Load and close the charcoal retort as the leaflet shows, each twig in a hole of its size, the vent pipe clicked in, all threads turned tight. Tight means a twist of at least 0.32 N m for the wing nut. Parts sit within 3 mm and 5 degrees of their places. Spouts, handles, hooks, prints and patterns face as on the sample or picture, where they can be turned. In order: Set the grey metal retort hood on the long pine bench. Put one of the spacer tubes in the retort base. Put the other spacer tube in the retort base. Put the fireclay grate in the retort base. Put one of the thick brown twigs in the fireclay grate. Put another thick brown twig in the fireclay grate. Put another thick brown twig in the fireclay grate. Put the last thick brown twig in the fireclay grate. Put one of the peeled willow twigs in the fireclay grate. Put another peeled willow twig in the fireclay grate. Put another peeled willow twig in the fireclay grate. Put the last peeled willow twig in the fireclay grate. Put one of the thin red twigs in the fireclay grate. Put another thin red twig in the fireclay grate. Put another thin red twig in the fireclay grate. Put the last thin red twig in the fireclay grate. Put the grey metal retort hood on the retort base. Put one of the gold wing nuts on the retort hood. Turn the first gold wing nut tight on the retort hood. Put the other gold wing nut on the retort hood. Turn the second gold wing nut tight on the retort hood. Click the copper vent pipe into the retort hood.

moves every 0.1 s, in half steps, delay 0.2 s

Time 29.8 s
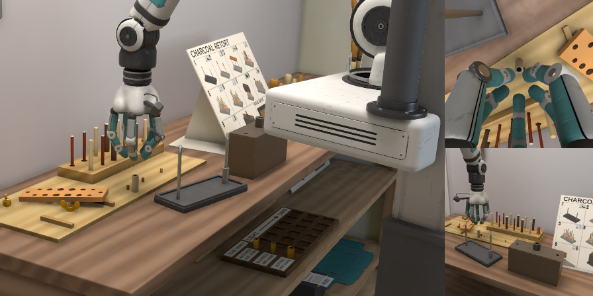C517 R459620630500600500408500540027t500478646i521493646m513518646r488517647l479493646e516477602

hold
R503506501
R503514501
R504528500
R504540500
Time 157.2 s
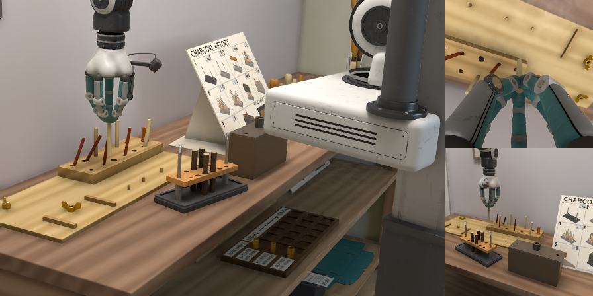C517 R445603641500600500412500453005t500491647i509498648m506509647r493510647l490497647e517477603

R597474472499518498500
R599474471500518500500
R598478474500518500500
R587492477499514498500
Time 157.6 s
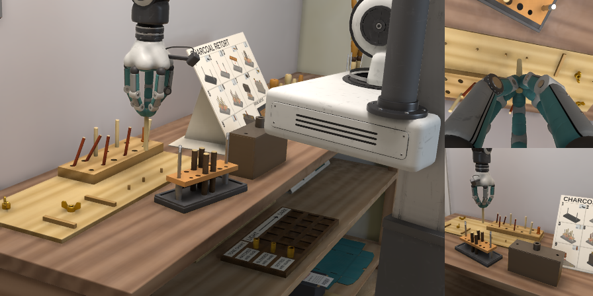C517 R466597635500600500406500466005t500491647i509498648m506509647r493510647l490497647e531464598

R569506481499510498500l515507490
R541516489
R518518496500502500500
R506512499
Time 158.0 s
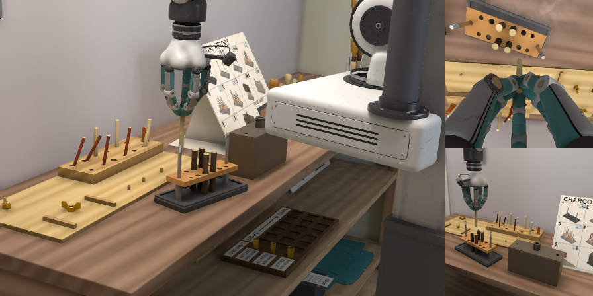C517 R484595630500600500403500477005t500491647i509498648m506509647r493510647l490497647e542457593

hold
hold
hold
R504508498
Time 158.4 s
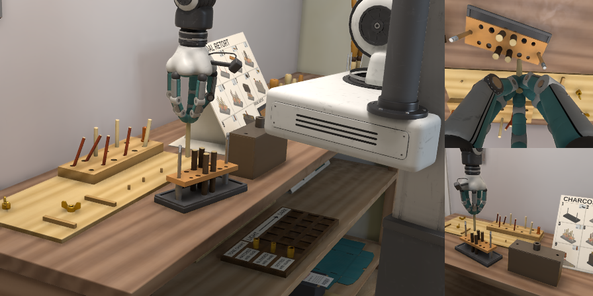C517 R486598630500600500403500478005t500491647i509498647m506509647r493510647l490497647e542457594

R504520500499500503500
R504530500
R504532500501500502500
R504528498
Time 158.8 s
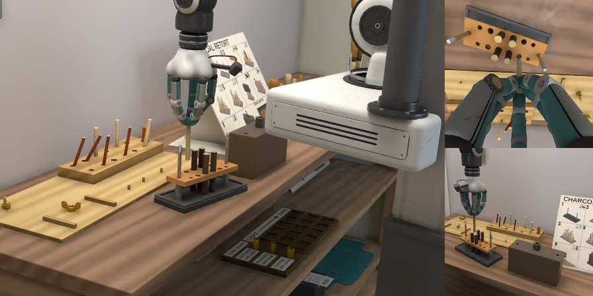C517 R486600629499600500403499478005t500491647i509498647m506509647r493510647l490497647e540458595

R502522499
R503526501
R503534501
R506550499i483504490m488487490r512486489l514507490
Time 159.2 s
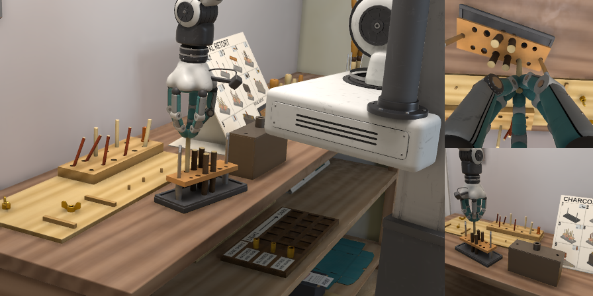C517 R486607630498600501403499478005t500492647i509498647m506509647r493510647l490498647e536461598

R503548501
R503536501
R502520499
R502506499
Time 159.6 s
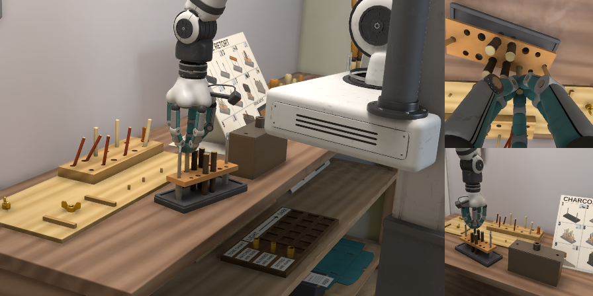C517 R487616629499600500403499477006t500492647i509498648m507510648r494511647l490498646e531465601

hold
R503498501
hold
hold
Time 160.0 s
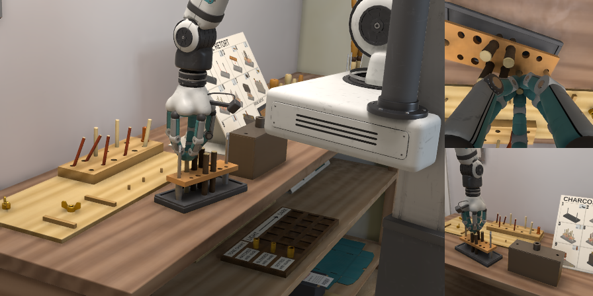C517 R487619629499600500403499478006t500492647i509499648m507510648r494511647l490498646e529467602

hold
Rt500506497i491502495m493493495r506492495l507503496
Rt500499500i500499500m499500500r500499500l500501500
Rm500501500r500501500l499500500
Ri501500500m500501500r500501500
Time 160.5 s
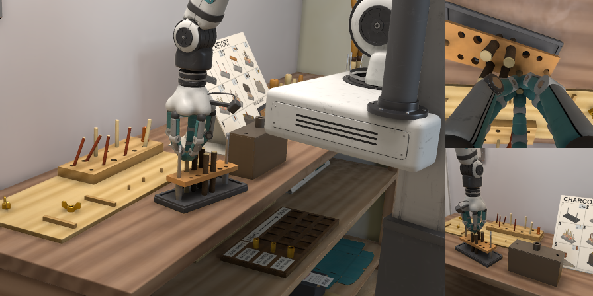C517 R487619629499600500403499478007t500491647i510499648m507510648r493511648l489498647e529467602

Rt500500499i500500499m500501499l500500499
Rt500499499i501500499m501501499r500501499l499500499
Rt500495499i504498499m503503499r497504499l496499499
Rt500493500i506497499m503504499r495505498l494497500
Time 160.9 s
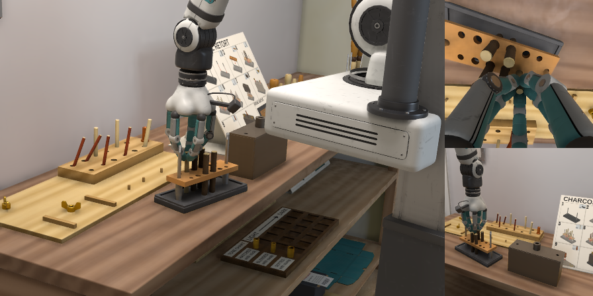C517 R487619629499600500403499478010t500490647i512498648m508512648r492513648l488498647e529467602

Rm502502499r497503499l496497500
Ri503498500r499500500
R503492501
R503482501
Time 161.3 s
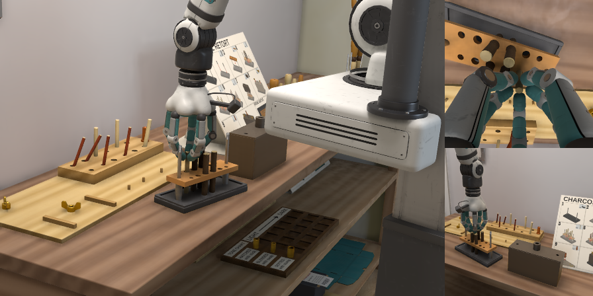C517 R487619629499600500403499478020t500483647i516496647m510515647r489516646l483495646e529467602

R501466506t500498500i502499500m501501500r499500500l498499500
R495452518500502500500
R486452542500504500500
R475460569500504500500
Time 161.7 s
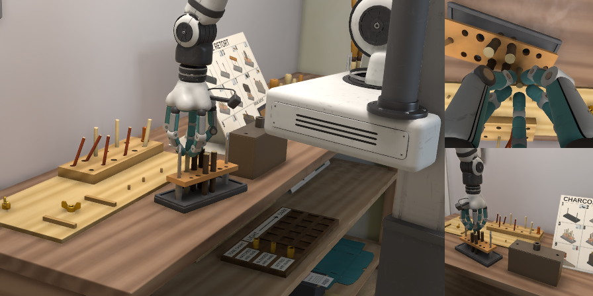C517 R486615630499600500403499477021t500482647i517495647m511515646r489515647l483494646e531465601

R465472591500506500500
R462480599500506500500
R461484602500508500500
R461484602500508500500
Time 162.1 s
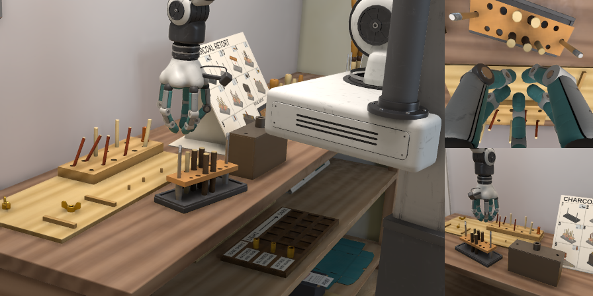C517 R481607644499600500402499481023t500481647i519494647m511516646r489516647l481494646e533465604

R461486602499508498500
R461486602500508500500
R461486602500508500500
R461488602502508499500
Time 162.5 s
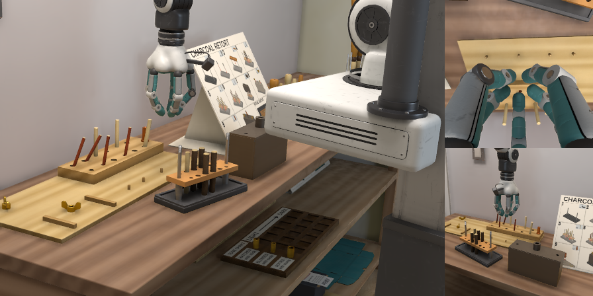C517 R472604666500600499401500487023t500481647i519494647m511516646r489516647l481494646e529473614

R465496596502506499500
R468506583501504502500
R479516558501504502500
R490520531
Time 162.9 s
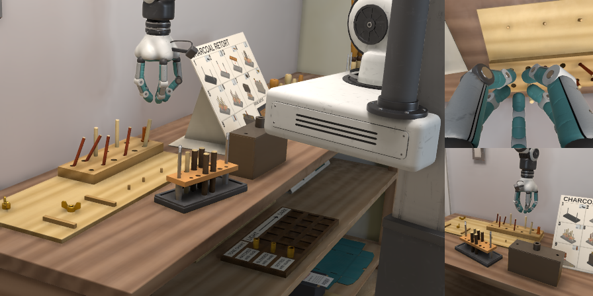C517 R463602688501600499400501492023t500481647i519494647m511516646r489516647l481494646e524486625

R496516511
hold
hold
hold
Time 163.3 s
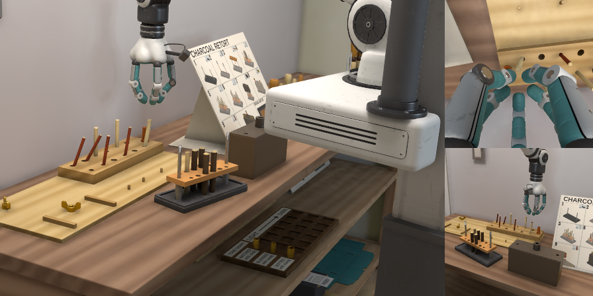C517 R460606696500600499400500494023t500481647i519494647m511516646r489516647l481494646e521495630

R502510499
R502524499
R502542499
R500554500
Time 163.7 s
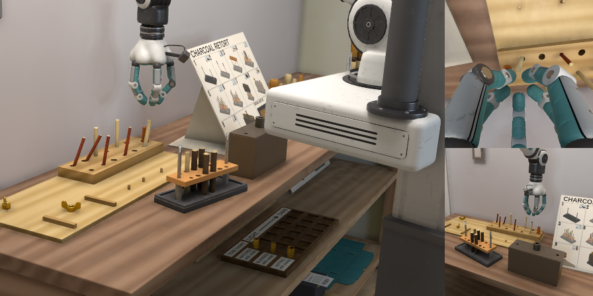C517 R460607696500600499400500494023t500481647i519494647m511516646r489516647l481494646e521496631

R502550499
R499536498t500502500i498500500m499499500r501498500l501500500
R493514494t500505500i495501500m497496500r503496500l504501500
R487502491503500501500t500505500
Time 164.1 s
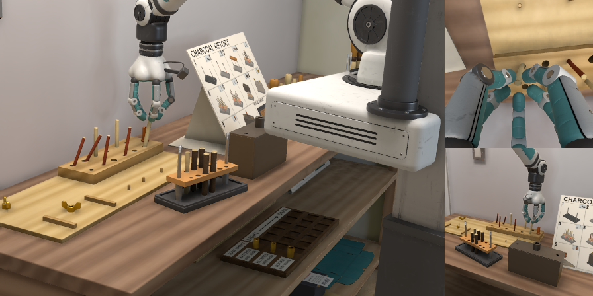C517 R459617696500600499400500494023t500481647i519494647m511516646r489516647l481494646e519502633

R489494494t500505500i495502500m497496500r504495500l504502500
R496496497t500505500i494502500m497496500r504495500l504502500
Rt500505500i494502500m497496500r504495500l504502500
Rt500505500i494502499m497496500r504495499l504501500
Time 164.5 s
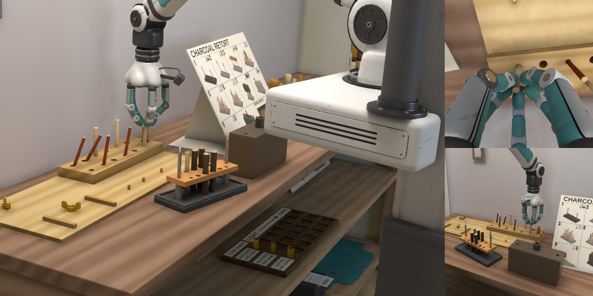C517 R457619695500600500400500494013t500486647i514495647m509512647r491512647l485495646e517503632

Rt500501500i498501499r501499499l505501500
Rt500500499m499499499l505502500
R502498499l506502499
R502490499t500505498i494502497m496495497r504494497l504501497
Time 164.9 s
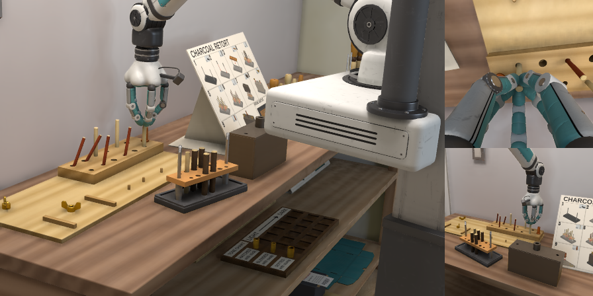C517 R457619695500600500400500494008t500489648i511496648m507510648r493509648l488496647e517503632

R502478499t500510496i488504494m492490494r508490494l509503494
R503464501t500511495i486504492m491488492r509488492l511504492
R505454497
R513450485500504500500
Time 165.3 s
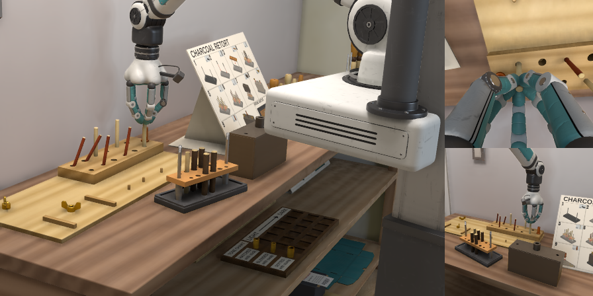C517 R457617695500600501400500494006t500489647i511497647m507509648r493509648l490497647e518502632

R524450471499508498500
R541454450499512498500
R555462433500516500500
R561468423500518500500
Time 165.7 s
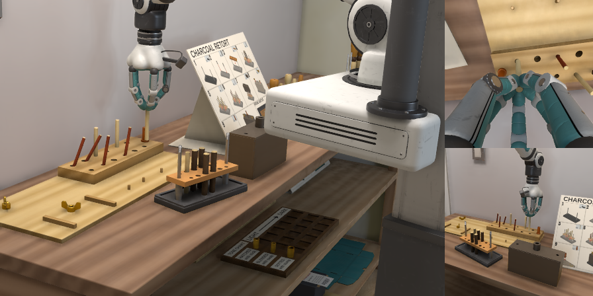C517 R460606691500600501400500498005t500490647i510497647m506509647r493509648l490497647e522489626

R563474422498520501500t500510494i487504492m492488491r509488491
R563478422498522501500t500511493i485504491m491486490r510487490l512504492
R562478420499522498500i485505491r510486490l513505492
R562478420499522498500t500512493i484505490m490485490r511486489
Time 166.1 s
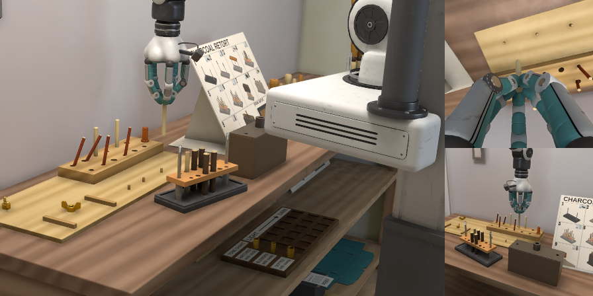C517 R472601677500600501400500510005t500490647i510497647m506509647r494509647l490497647e529476618

R563478422499522498500t500513493i483505489m490485489r511485489l514505491
R565480421498522501500
R563484422498518501500
R555496433499514498500
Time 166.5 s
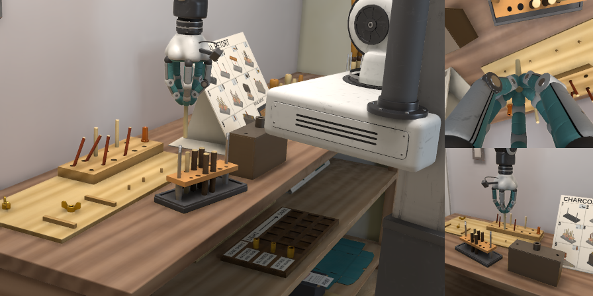C517 R485596659500600501404500527005t500490647i510497647m506509647r494508647l490497647e538464607

R542508447499510498500
R528516469497506499500
R514518487498504501500
hold
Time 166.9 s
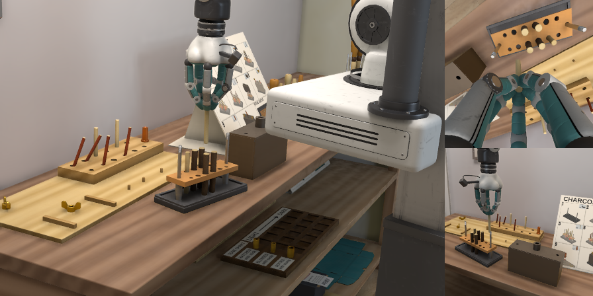C517 R496595645500600501407500537005t500490647i510497647m506509647r494508647l490497647e546457598

hold
Rl513505492
hold
R504500500
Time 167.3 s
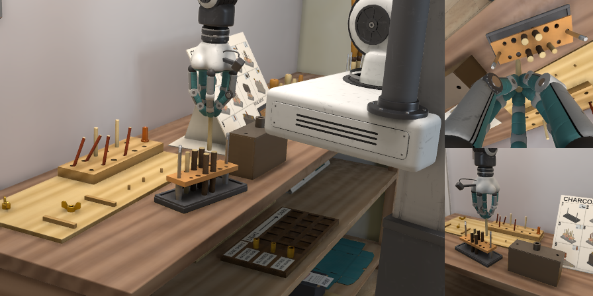C517 R498598643500600500408500539005t500490647i510497647m506509647r494508647l490497647e546457598

R504510500498500501500
R504520500496500502500
R504528500496500502500
R504532500
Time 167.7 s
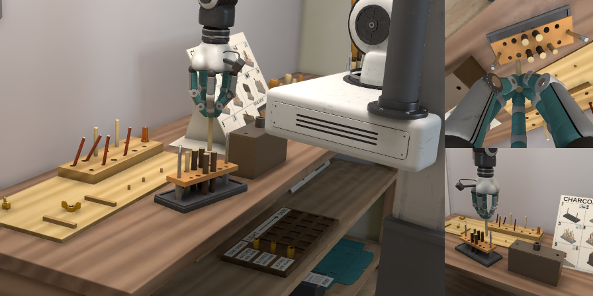C517 R498599643500600499408500539005t500490647i510497647m506509647r494508647l490497647e545458600

R503530501
R502524499t499513492m490484489
R502524499
R504532498
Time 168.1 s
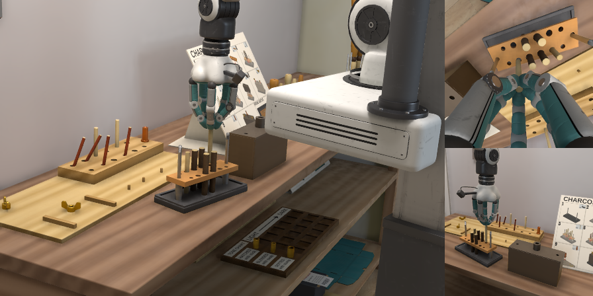C517 R498606643499600498408500539005t500490647i510497647m506509647r494508647l490497647e542460603

R503542501
R503546501t499514492r511485488l512505493
R502536499
R502522499
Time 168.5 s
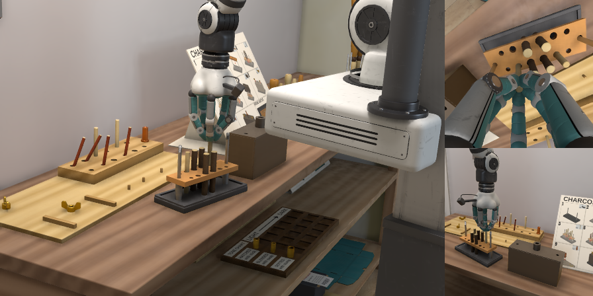C517 R498614643499600498408500539005t500490647i510497647m506509647r494508647l490497647e536465609

hold
hold
hold
Rt499511494i488504493m493488492r509488492l509503495
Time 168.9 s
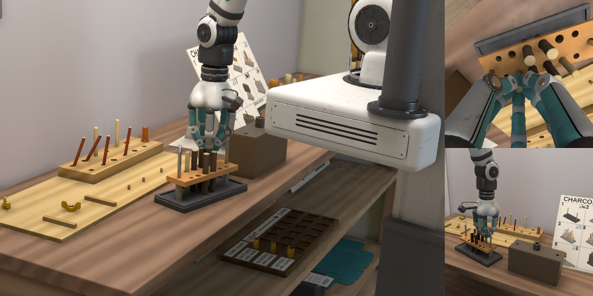C517 R498619643499600498408500539005t500490647i510497647m506509647r494508647l490497647e535467610

Rt500504498i496501498m497496497r503496497l503501498
Rt500499500i501500500m500501500r500501500l499500500
hold
Rt500499500m501500500r500500499l499500500
Ri500500499m501500499r500500499
Rt500497499i502499499m502502499r498502499l497499499
Rt500493499i506498499m504505499r496505499l494498499
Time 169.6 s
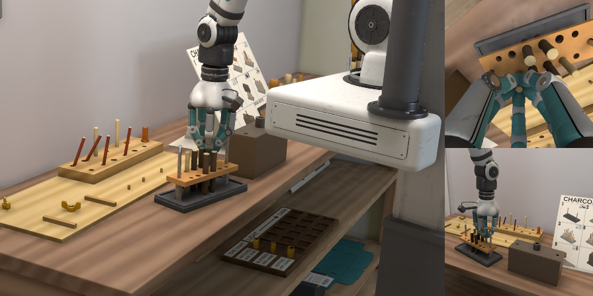C517 R498619643499600498408500539009t500488648i512496648m507511648r493510648l488496647e535467610

Rt500494499l495498499
Rt500497500i504499500m502503500r498503500l497499500
Ri501500500m501501500
R503490501
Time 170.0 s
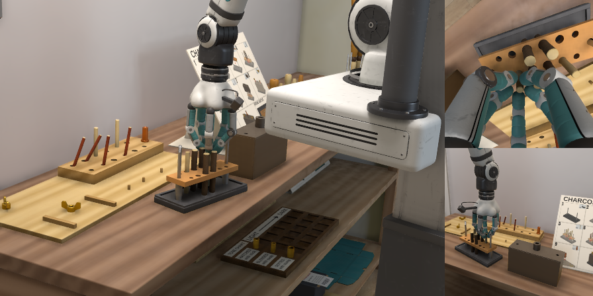C517 R498619643499600498408500539018t500483647i516495646m510514647r490513646l484495646e535467610

R503478501m500499500
R501462502
R494450505t500498500i502499500m501501500r500501500l499499500
R474452519
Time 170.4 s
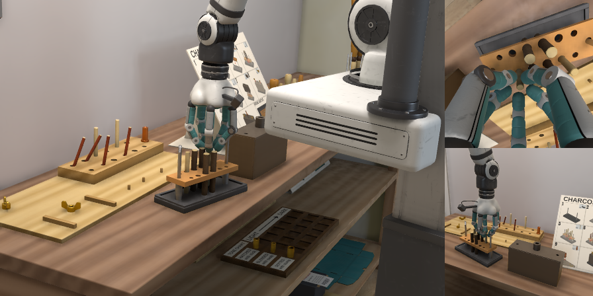C517 R498617643499600498408500539020t500482647i517495646m511515647r489514647l483495646e536466609

R452460534
R433472547l499500500
R423480553502498499500
R420486555
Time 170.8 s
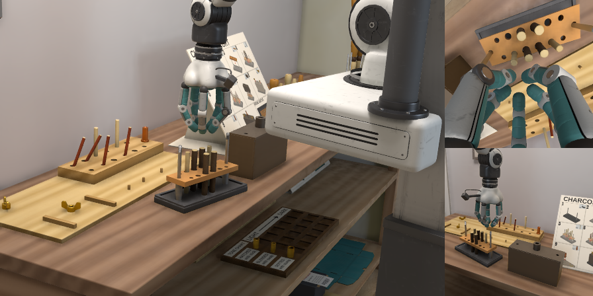C517 R492607647499600498408500539022t500480647i518494646m511515647r489515647l482494646e538463606

R422486554
R422486554
R422488556503498501500
R422490556
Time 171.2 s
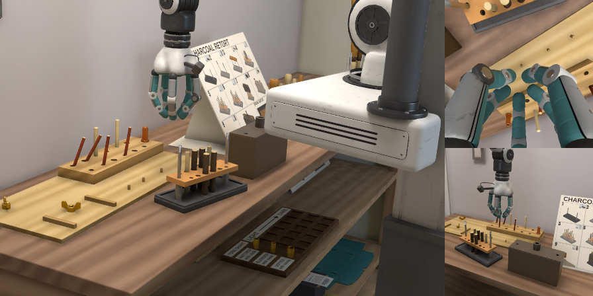C517 R475604659500600499408501538023t500480647i519494646m512516647r489515647l482494646e530470611

R423494553
R435506546502500499500
R452516534
R474520519
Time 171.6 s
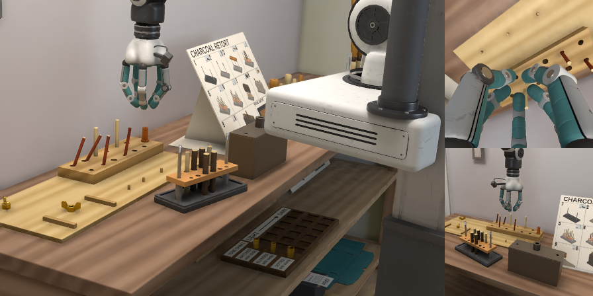C517 R457602671500600499407501537023t500480647i519494646m512516647r489515647l482494646e521481617

R491518509
hold
R502502499
hold
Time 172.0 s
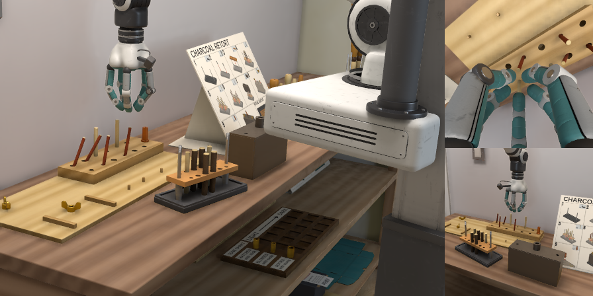C517 R450606676501600500407501537023t500480647i519494646m512516647r489515647l482494646e516490621

hold
R503510501
R503524501
R503542501
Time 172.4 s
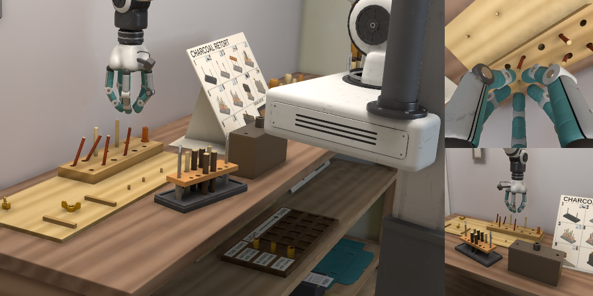C517 R449607676501600500407501537023t500480647i519494646m512516647r489515647l482494646e516490621

R503552501
R502550499
R500534500501500502500t500502500i499500500m499499500r501499500l501500500
R492514497t500506500i496501500m497496500r503496500l504501500
